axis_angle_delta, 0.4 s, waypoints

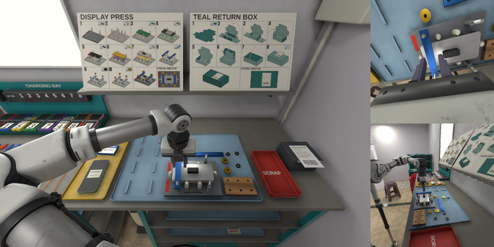R 606 22 94, 6 -1 -100, -1 -100 1, 30. Base. Head 0 38. Camera 256 0 563, 79 0 -62, 0 -100 0

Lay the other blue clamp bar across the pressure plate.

position: 3.9 -4.4 1.7; rotation: 0.03 0.03 -1.00 32.3; gripper: 3.4
base: 0.0 0.0 0.0
